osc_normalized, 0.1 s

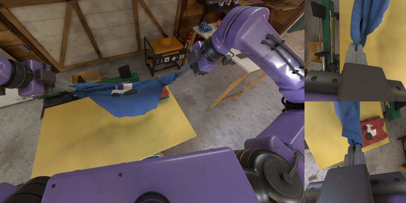R 418 -171 386, 25 42 -87, 95 6 30, 4. L 409 265 384, 41 -27 -87, -91 -7 -41, 4. Base. Head -8 58. Camera 118 -9 682, 53 -7 -85, -14 -99 0

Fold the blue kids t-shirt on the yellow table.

[0.013, -0.006, 0.072, 0.015, -0.037, 0.002, 0.89, 0.011, 0.024, 0.071, 0.003, -0.046, -0.017, 0.88, 0.000, 0.000, 0.000, 0.000, 0.000]
